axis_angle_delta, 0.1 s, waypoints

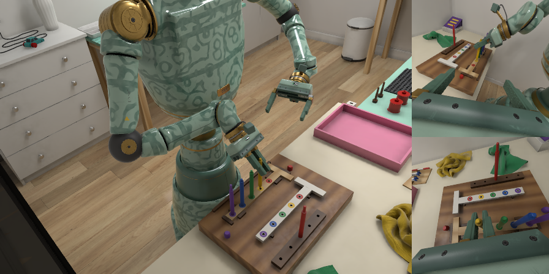R 387 -97 900, 71 5 -70, 6 -100 0, 11. L 302 129 945, 22 -89 -39, -97 -24 0, 110. Base. Camera 799 -661 1588, -59 51 -62, 70 71 -9

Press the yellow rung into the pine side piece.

right position: 0.1 0.1 -0.3; rotation: -0.10 -0.97 -0.22 0.3; gripper: 0.0
left position: 0.0 0.0 0.1
base: 0.0 0.0 0.0
